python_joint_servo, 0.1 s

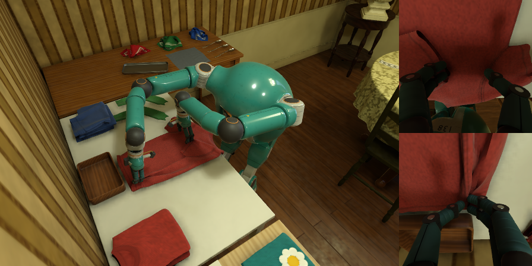R joints 120 53 -79 75 87 -86 -21, 658 -160 37, 16 -7 -98, 33 94 -1, 3, tips 0 -10 145, 12 11 147, -12 10 147. L joints 135 16 -82 96 -79 78 -1, 330 -173 31, -3 -6 -100, -33 -94 7, 70, tips 0 44 145, 12 -43 146, -12 -43 146. Torso joints 315. Base. Camera 990 469 958, -55 -45 -71, -63 78 -1
right.servo_j([2.100, 0.923, -1.387, 1.311, 1.520, -1.495, -0.375])
right.gripper.move(0.003)
right.move_thumb(0.000, -0.010, 0.145)
right.move_index(0.012, 0.011, 0.147)
right.move_middle(-0.012, 0.010, 0.147)
left.servo_j([2.357, 0.281, -1.430, 1.681, -1.378, 1.364, -0.017])
left.gripper.move(0.070)
left.move_thumb(0.000, 0.044, 0.145)
left.move_index(0.012, -0.043, 0.146)
left.move_middle(-0.012, -0.043, 0.146)
torso.move(0.315)
base.move(0.000, 0.000, 0.000)

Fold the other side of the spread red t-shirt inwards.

right.servo_j([2.097, 0.927, -1.380, 1.314, 1.525, -1.488, -0.384])
right.gripper.move(0.000)
right.move_thumb(0.000, -0.005, 0.145)
right.move_index(0.012, 0.005, 0.147)
right.move_middle(-0.012, 0.005, 0.147)
left.servo_j([2.359, 0.270, -1.429, 1.674, -1.377, 1.364, -0.012])
